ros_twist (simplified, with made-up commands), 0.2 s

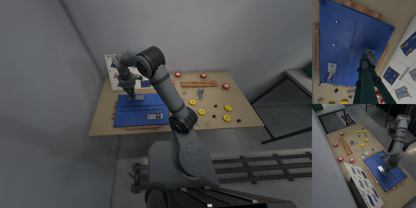R 512 313 111, 0 -1 -100, 50 86 -1, 9. Base. Camera 12 166 733, 56 -4 -83, -6 -100 0

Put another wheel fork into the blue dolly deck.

twist: {linear: {x: 0.000, y: 0.000, z: 0.000}, angular: {x: 0.00, y: 0.00, z: 0.00}}
gripper: {position: 0.000}
cmd_vel: {linear: {x: 0.006, y: 0.186}, angular: {z: 0.00}}
